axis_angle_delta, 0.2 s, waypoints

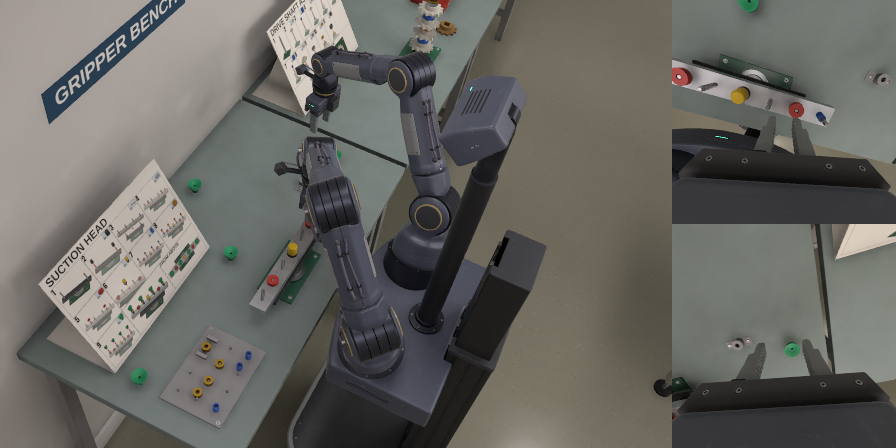R 482 -421 132, 0 -1 -100, -16 -99 1, 52. L 344 -79 165, 0 0 -100, 22 -98 0, 23. Base. Camera -67 1016 1571, 19 -60 -77, -90 -43 12

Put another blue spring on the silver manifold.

right position: 0.0 0.0 0.0; rotation: -0.92 -0.38 0.01 0.1
left position: -0.4 5.2 0.5; rotation: 0.86 0.50 0.11 0.2
base: 0.0 0.0 0.0
